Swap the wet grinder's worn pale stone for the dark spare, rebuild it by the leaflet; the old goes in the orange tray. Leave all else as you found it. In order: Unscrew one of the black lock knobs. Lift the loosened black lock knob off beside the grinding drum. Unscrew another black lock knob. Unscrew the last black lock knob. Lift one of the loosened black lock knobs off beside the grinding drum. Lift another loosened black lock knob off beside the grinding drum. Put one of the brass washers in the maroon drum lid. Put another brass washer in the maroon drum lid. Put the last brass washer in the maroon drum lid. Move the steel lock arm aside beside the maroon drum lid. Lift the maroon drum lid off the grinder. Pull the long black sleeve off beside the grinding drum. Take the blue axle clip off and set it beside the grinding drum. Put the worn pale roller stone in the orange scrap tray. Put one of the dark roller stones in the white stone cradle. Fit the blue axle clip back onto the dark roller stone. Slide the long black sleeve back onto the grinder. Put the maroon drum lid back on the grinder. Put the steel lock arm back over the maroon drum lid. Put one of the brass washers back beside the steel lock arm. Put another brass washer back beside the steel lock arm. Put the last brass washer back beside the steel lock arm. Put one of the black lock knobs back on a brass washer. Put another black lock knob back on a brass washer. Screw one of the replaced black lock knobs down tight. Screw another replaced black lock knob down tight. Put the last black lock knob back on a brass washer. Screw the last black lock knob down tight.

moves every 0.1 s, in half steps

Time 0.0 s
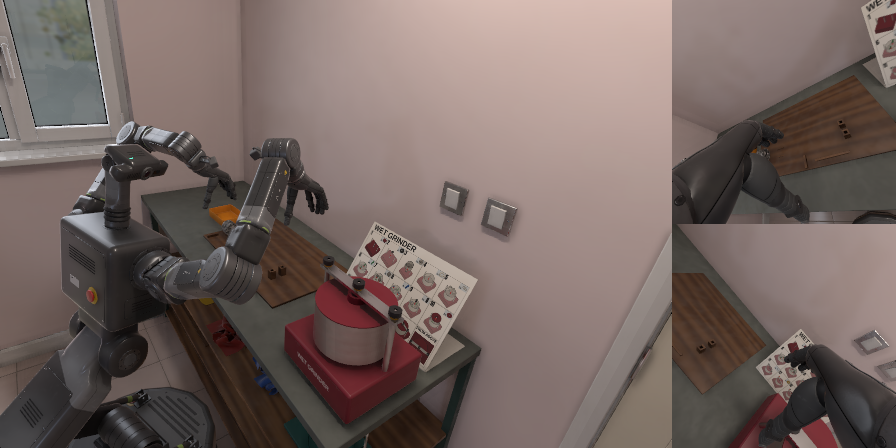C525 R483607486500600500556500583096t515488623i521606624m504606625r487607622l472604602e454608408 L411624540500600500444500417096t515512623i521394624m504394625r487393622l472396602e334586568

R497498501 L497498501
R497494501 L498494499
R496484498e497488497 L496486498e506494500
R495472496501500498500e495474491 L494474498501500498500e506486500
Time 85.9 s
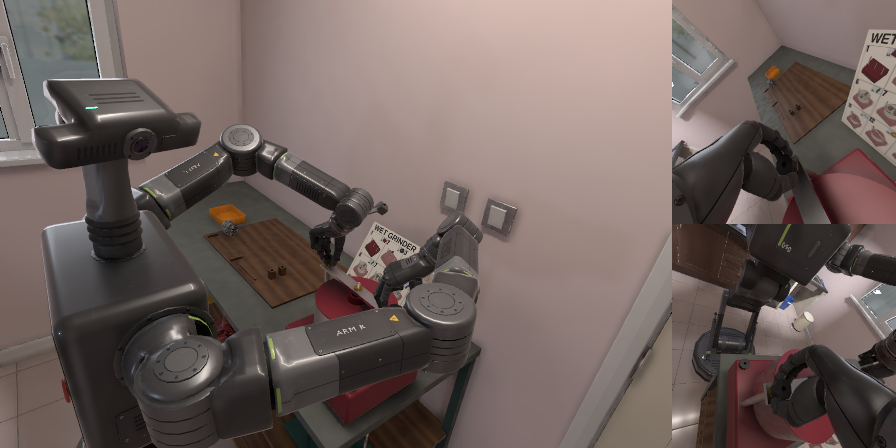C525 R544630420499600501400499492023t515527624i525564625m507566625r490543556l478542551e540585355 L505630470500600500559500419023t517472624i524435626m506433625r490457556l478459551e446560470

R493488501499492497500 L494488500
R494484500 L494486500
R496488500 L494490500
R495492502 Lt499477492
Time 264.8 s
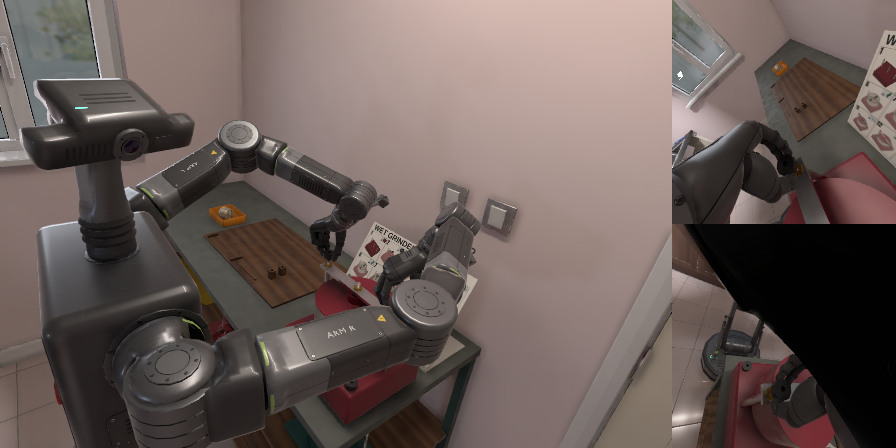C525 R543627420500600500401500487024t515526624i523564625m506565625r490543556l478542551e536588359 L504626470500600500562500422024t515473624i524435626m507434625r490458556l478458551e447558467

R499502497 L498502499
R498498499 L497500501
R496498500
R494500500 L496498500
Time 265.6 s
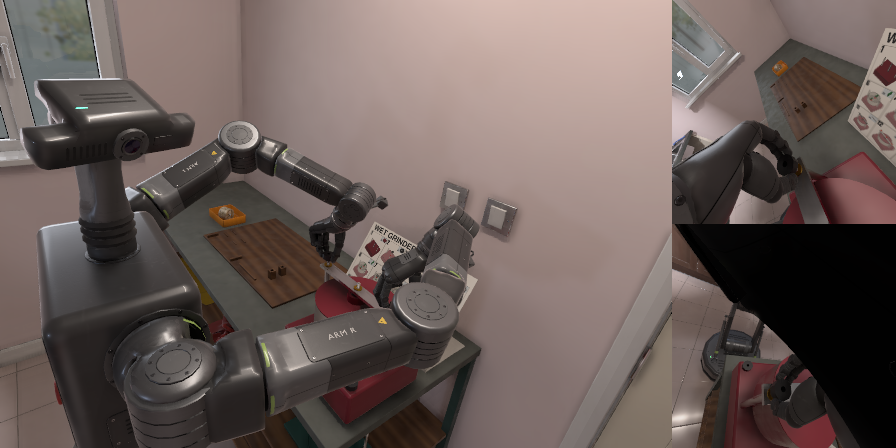C525 R543628419500600500401500487024t515526624i523564625m506565625r490543556l478542551e537589358 L504627470500600500562500422024t515473624i524435626m507434625r490458556l478458551e446558467

R500500496
R501500498 L500498500
R500500500 L499498502
R497498501 L497500501
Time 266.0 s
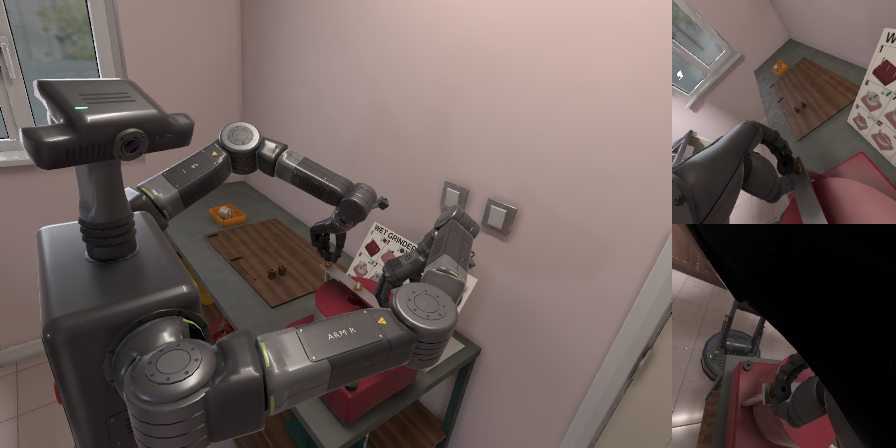C525 R543628420500600500401500487024t514526624i523564625m506565625r490543556l478542551e536589358 L505628470500600500562500422024t515473624i524435626m507434625r490458556l478458551e447558467

R496498500 L496500500
L496500500
R494500498 L494500498
R495500496
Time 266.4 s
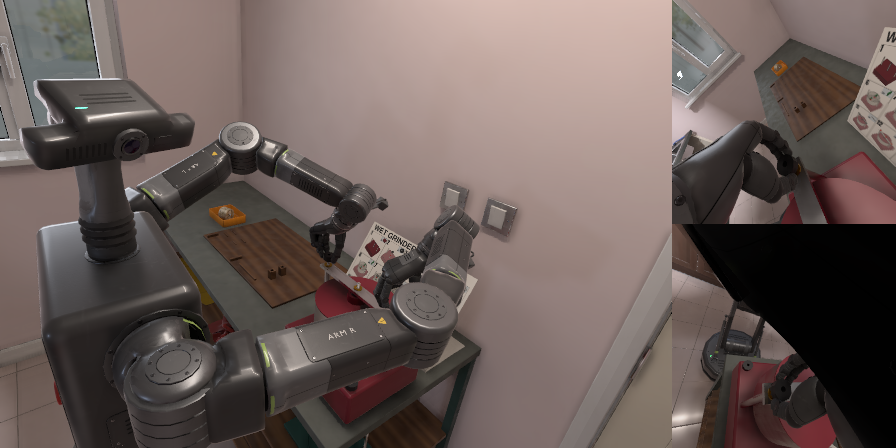C525 R543628420500600499401500487024t514526624i523564625m506565625r490543556l478542551e536589358 L504628470500600500562500422024t515473624i524435626m507434625r490458556l478458551e447558467

L497498497
R499498497 L499498497
hold
L498498499
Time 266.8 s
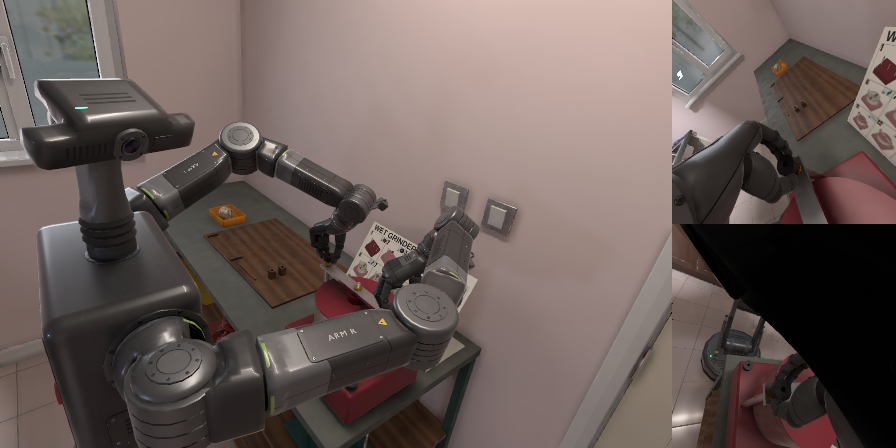C525 R543629419500600500401500487024t514526624i523564625m506565625r490543556l478542551e537590358 L504628470500600500562500422024t515473624i524435626m507434625r490458556l478458551e447558467

hold
hold
R498508499 L498506499
R498514499500508500500 L498514499502506501500
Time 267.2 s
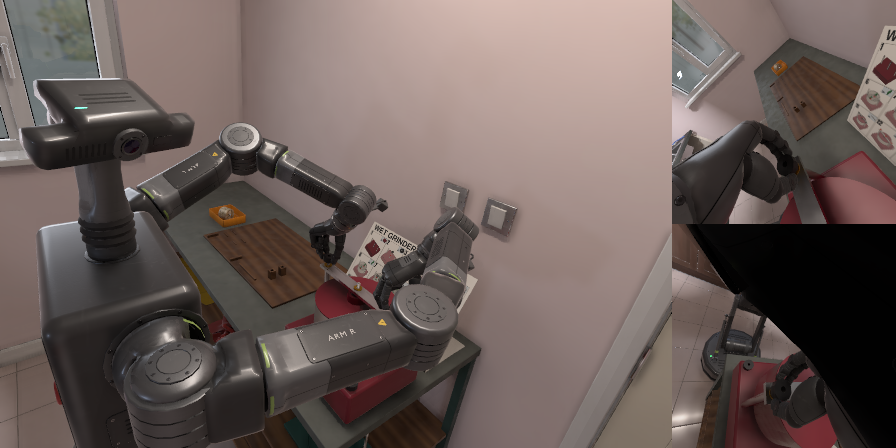C525 R543630420500600500401500488024t514526624i523564625m506565625r490543556l478542551e537590358 L504629470500600500562500421024t515473624i524435626m507434625r490458556l478458551e447559467

R496510498501546498500e521508454 L498510499502546501500
R496502498501588498500e535508410 L498502499500588500500
R496502498500608500500 L498500499501606498500
R498502499500610500500t504522493i499491497e524508389 L498500499500608500500e426486543
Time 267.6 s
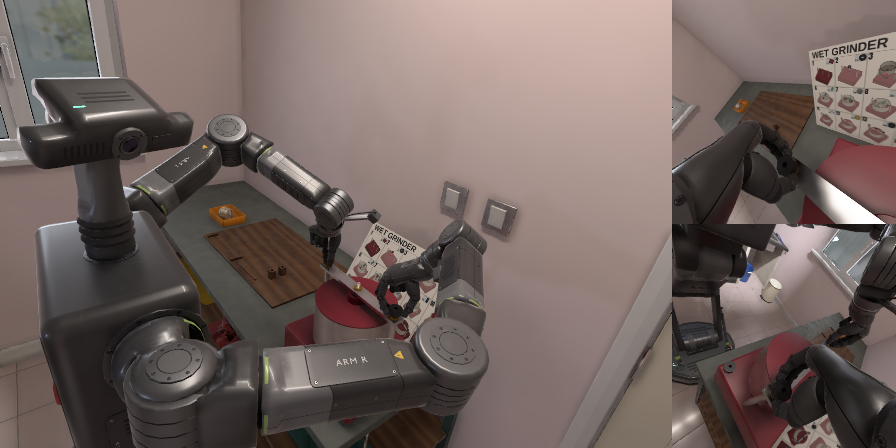C525 R543630420501600499413501550023t513526624i523563625m506565625r490543556l478542551e542592342 L504630470500600501503501400024t516473624i523435626m507435625r490458556l478458551e438556473

R497502501500610500500 L498500499500610500500
R497502501502606501500e508486406 L498500499500606500500e414508547
R496502500502598501500e502466427 L498500499498596499500
R496502500503590499500 L499500497498588499500
